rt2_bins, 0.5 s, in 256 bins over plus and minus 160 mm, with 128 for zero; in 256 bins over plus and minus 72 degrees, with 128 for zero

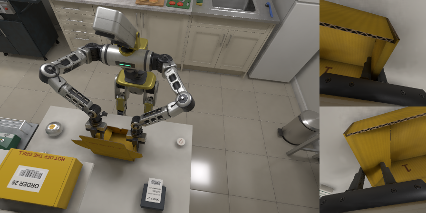R 477 -92 77, 35 1 -94, -1 100 1, 40. L 475 143 37, 34 1 -94, -1 100 0, 9. Base. Camera 863 328 1118, -55 -8 -83, -19 98 4

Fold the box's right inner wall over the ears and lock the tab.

0 123 123 96 127 129 128 171 128 128 128 128 128 128 255 128 128 128
